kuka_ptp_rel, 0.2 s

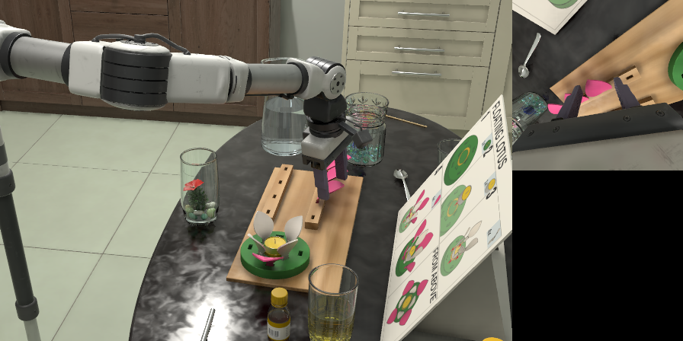R joints 3 92 -106 75 -85 65 -101, 765 367 72, 7 16 -98, -13 -98 -17, 58. Torso joints 636. Camera 1177 -743 742, -40 78 -48, 89 46 0

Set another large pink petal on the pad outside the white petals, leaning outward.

PTP_REL {A1 -0.38, A2 -0.72, A3 -0.41, A4 -0.66, A5 -0.39, A6 -0.54, A7 -0.15}
